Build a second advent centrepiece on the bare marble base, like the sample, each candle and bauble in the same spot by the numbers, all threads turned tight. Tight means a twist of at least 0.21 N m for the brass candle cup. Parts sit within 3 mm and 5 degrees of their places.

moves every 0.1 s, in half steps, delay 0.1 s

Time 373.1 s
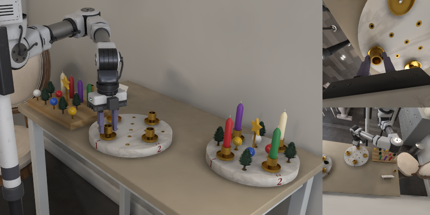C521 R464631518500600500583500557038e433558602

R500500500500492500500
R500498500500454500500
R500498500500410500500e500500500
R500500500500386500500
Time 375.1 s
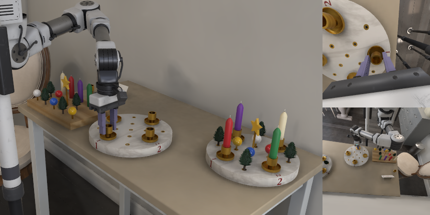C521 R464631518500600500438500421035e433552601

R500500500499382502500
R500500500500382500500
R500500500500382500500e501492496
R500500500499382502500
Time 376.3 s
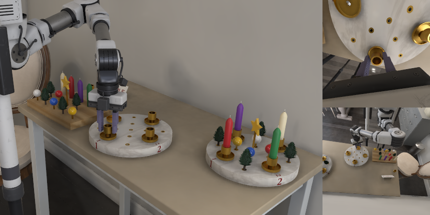C521 R464631518500600500597500476035e433546599

hold
hold
hold
hold
R499500502500508500500
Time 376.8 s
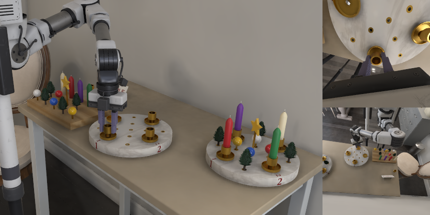C521 R464631518500600500597500476028e434546599

R499500502500548500500
R499500502500590500500
R499500502500614500500
R499500502501618498500
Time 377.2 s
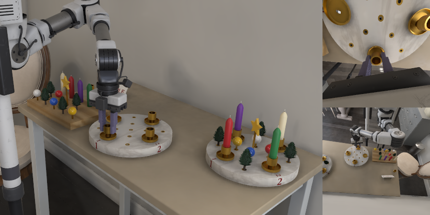C521 R464631518500600500585500448028e433547600

R499500502501620498500
R499500502500620497500e496520507
R499500502498620499500
R499498502500620500500
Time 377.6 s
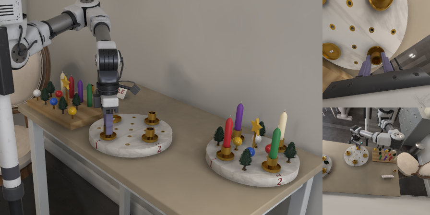C521 R464631518500600500518500402028e434550600

R499498502500620500500
R499498502498618499500
R499498502500618497500
R499498502501620498500
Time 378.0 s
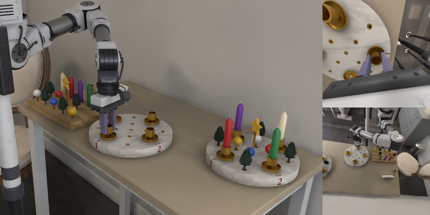C521 R464631518500600500439500420028e434553601

R499498502501620498500
R499498502501618498500
R499498502501618498500
R499498502501620498500
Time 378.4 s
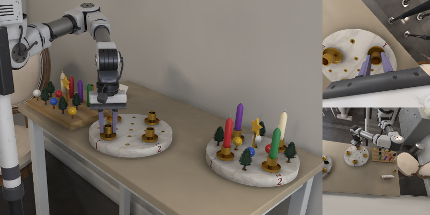C521 R464631518500600500400500492028e433554602

R499498502501620498500
R499498502501618498500
R499498502500618497500
R499498502500620497500
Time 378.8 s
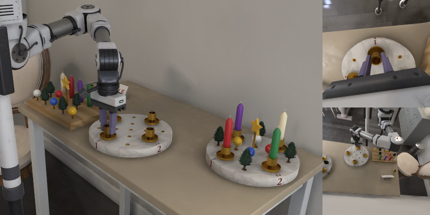C521 R464631518499600500427500569028e434556602

R499498502500620497500
R499498502500618497500
R499498502501618498500e498512506
R499498502501618498500
